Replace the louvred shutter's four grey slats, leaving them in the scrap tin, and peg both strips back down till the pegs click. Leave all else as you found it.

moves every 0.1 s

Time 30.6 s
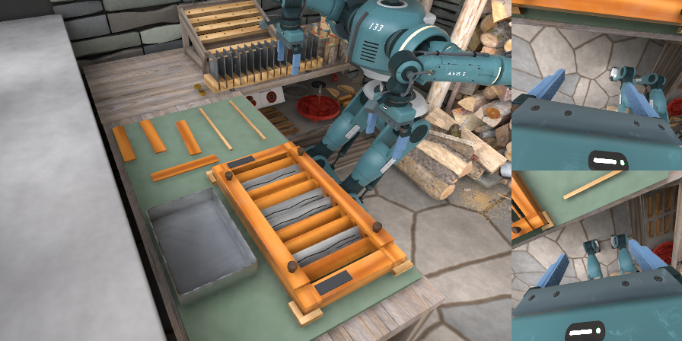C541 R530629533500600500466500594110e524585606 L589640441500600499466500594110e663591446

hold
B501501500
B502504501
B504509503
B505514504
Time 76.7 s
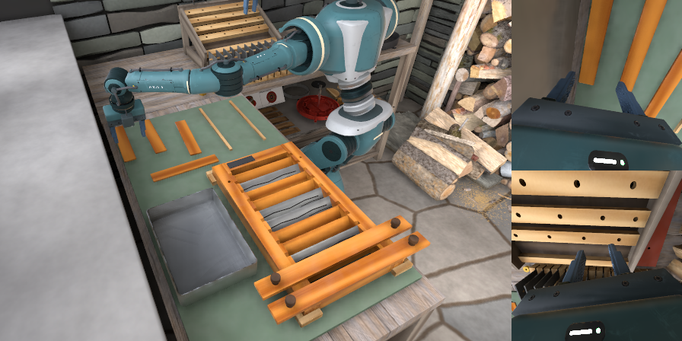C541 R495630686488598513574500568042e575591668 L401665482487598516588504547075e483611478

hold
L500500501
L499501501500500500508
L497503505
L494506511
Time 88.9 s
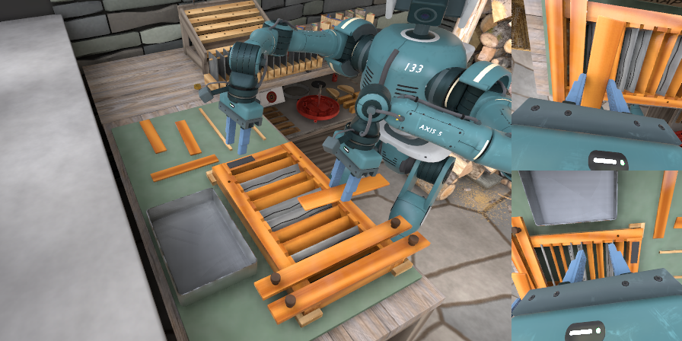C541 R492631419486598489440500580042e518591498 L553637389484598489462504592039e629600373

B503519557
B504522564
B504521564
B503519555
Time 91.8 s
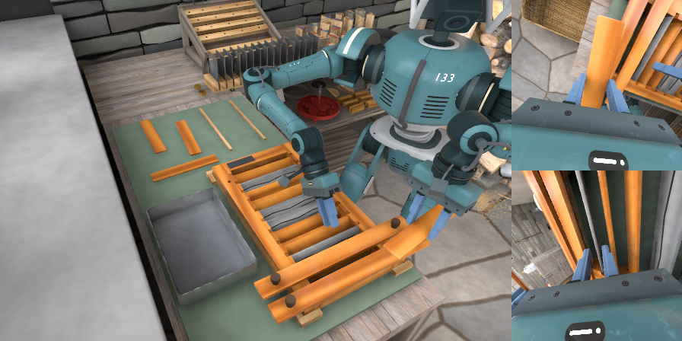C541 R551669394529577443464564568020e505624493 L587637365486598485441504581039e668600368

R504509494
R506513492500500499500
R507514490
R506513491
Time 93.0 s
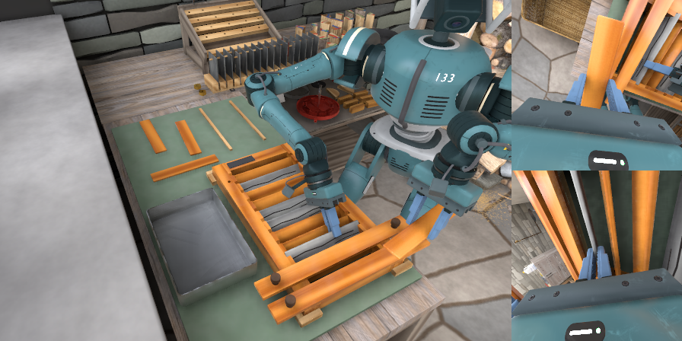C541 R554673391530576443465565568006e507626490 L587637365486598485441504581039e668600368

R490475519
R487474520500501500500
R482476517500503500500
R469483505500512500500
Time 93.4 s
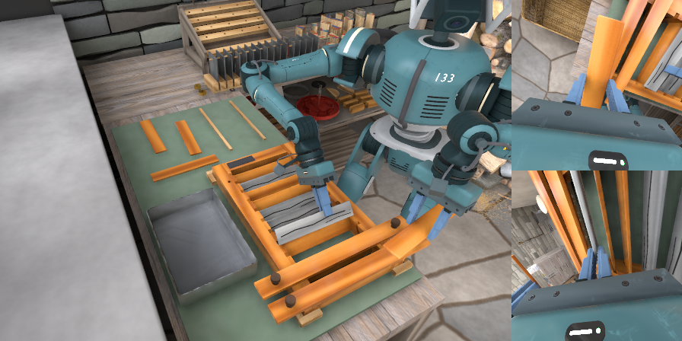C541 R547663399528576442467565569006e503621499 L587637365486598485441504581039e668600368

R455491494501520500500
R445497487501526499500
R441499485500529500500
R441499484500530500500
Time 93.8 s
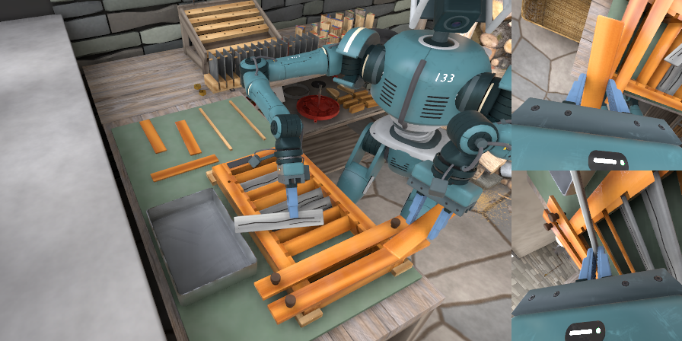C541 R524662393505577436496564577006e502619501 L587637365486598485441504581039e668600368

R441500484501530500500
R440500485501530500500
R441500486501529500500e505495481
R441500487501529500500e506493479
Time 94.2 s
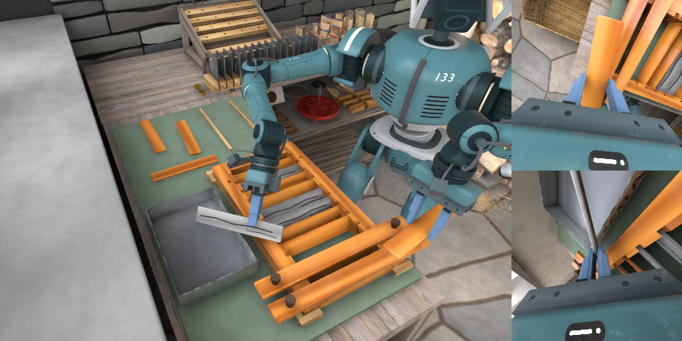C541 R499662387479578441529562573006e504618495 L587637365486598485441504581039e668600368

R441500487501530501500e509495474
R442500487501530501500
R445501488501528500500
R457512491500522500500
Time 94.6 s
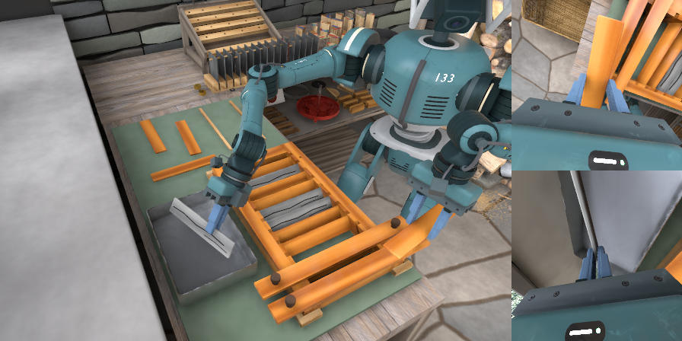C541 R475662382458579456556561556006e509616482 L587637365486598485441504581039e668600368

R470522494500516501500
R485530497500509501500
R495530498
R502525500
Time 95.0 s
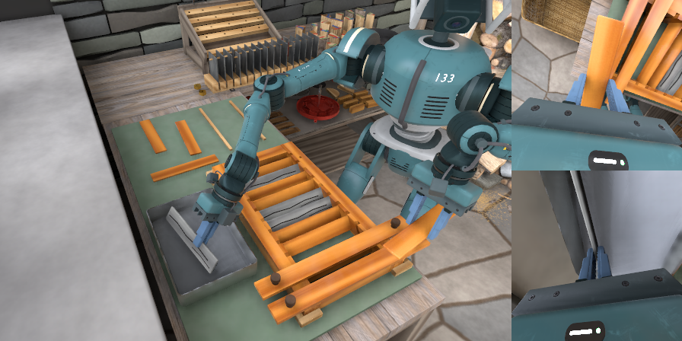C541 R469674381452578461561562549006e513621475 L587637365486598485441504581039e668600368

R504517500
R504509500
hold
R501501500500499499500
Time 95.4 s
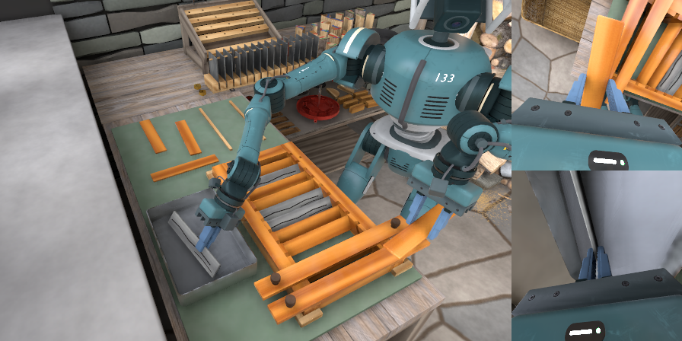C541 R470677381452578460561562550006e513623475 L587637365486598485441504581039e668600368

hold
hold
R499501500500500499524
hold
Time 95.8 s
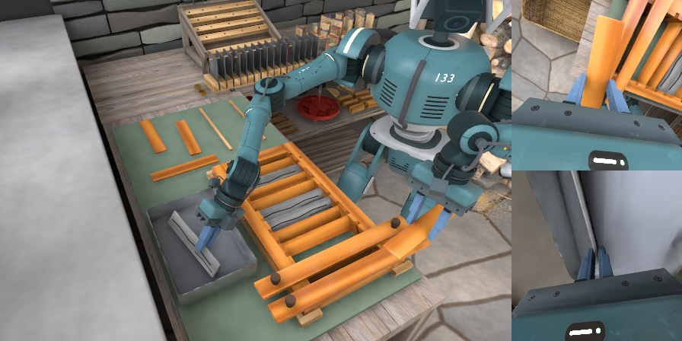C541 R470677381453579461561561550013e513623475 L587637365486598485441504581039e668600368

hold
hold
hold
hold
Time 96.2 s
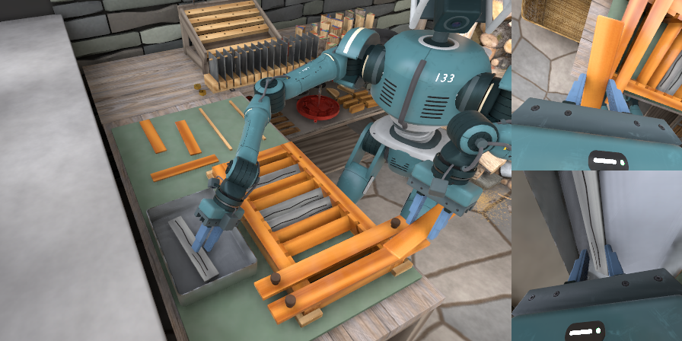C541 R470677381453579460561561550030e513623475 L587637365486598485441504581039e668600368

R501498500 L499500501
R503492503 L493502504503500502500
R505484505500500501500 L485506507506501504500
R505473506 L473510513510502506500
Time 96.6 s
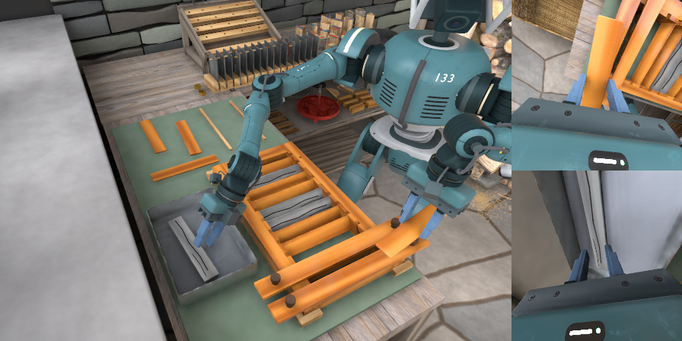C541 R472672383453579460561562550030e512622477 L583639367483598491442497581039e666602368

R505464505500500500496 L462514518514503509500
R507461504500496500500 L454516522517503512500
R513464505500491500500 L450517524519503513500e476522501
R526473511499482500500 L448517525519503513500e473523503
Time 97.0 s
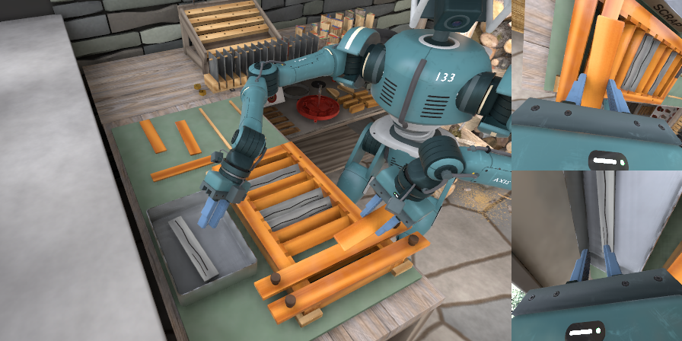C541 R476657385456578456556562555026e509614482 L564645376468593517448468579039e656609368

R538482517499473500500 L447518525520503513500e471527506
R545490521499468500500 L447518525520503514500e470530508
R547489520499466500500 L448516524520502514500
R548491521500466500500 L453514522518502513500
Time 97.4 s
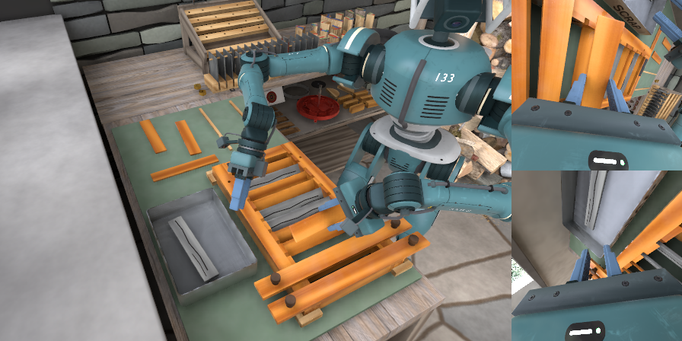C541 R495652393480577440526563573026e502613499 L542652387453577543460438567039e643621371

R548488521499466500500 L458512520516502511500
R549489523499466500500 L469510515512502508500
R549490523499466500500 L479506510508501506500
R550491523500466500500 L490502504
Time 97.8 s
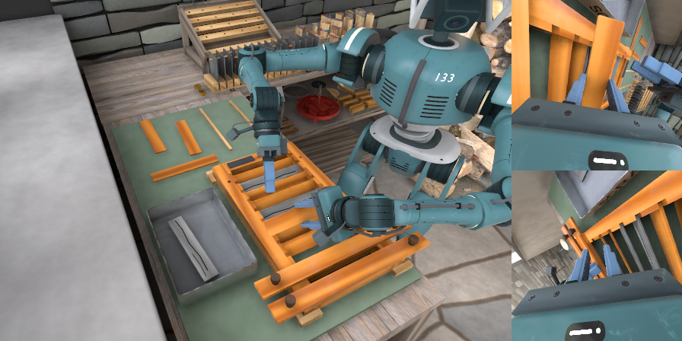C541 R515647403509577437489564576026e501614510 L530656392447564556470424558039e633630377

R550492521500468500500 L497501502501500501500
R546497513499475499500
R541505504500482499500
R532509497500490499500e501501488 L500500499
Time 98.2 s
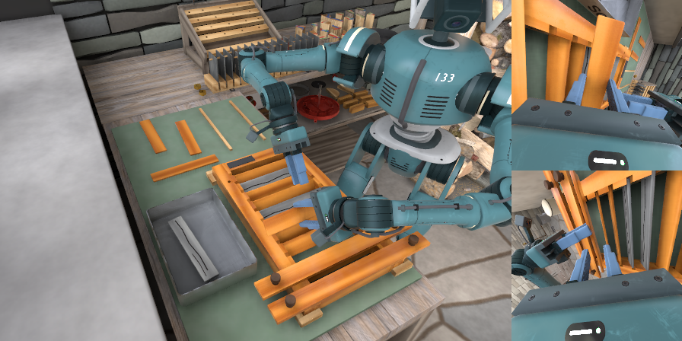C541 R533647407529576443465564568026e501616512 L530656393446563556470424557039e633630377

R521509494500496500500
R510505496
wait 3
R500500500
R500501499
